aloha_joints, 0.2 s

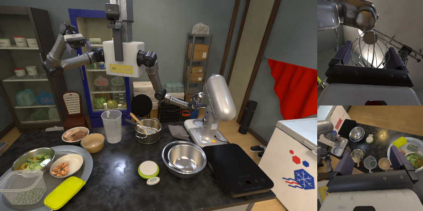R joints 77 25 -35 117 -104 87 28, 480 -39 1439, 43 73 -53, 82 -56 -10, 94. L joints -21 7 85 71 -12 86 -25, -3 662 1022, 56 25 79, -73 -29 61, 86. Torso joints 476. Base. Camera 1266 606 1569, -87 -20 -45, -24 97 4
[-0.369, 0.116, 1.477, 1.241, -0.204, 1.502, -0.445, 0.91, 1.343, 0.428, -0.611, 2.045, -1.820, 1.513, 0.488, 1.00, 0.476, 0.000, 0.000, 0.000]

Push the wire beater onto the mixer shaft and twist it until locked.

[-0.342, 0.116, 1.455, 1.230, -0.222, 1.505, -0.472, 0.81, 1.343, 0.428, -0.611, 2.045, -1.820, 1.513, 0.488, 1.00, 0.476, 0.000, 0.000, 0.000]
